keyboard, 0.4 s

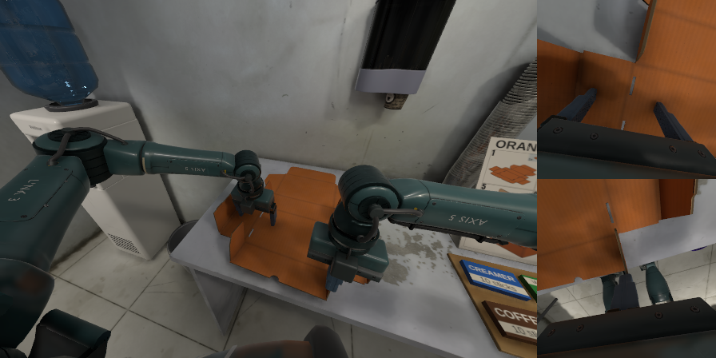R 123 361 166, -4 99 -9, 92 0 -38, 0. L -37 423 394, 7 98 17, 93 0 -37, 100. Base. Head 15 35. Camera 439, 0 58 82, 100 0 0

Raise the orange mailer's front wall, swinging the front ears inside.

R> d17 r14 w41
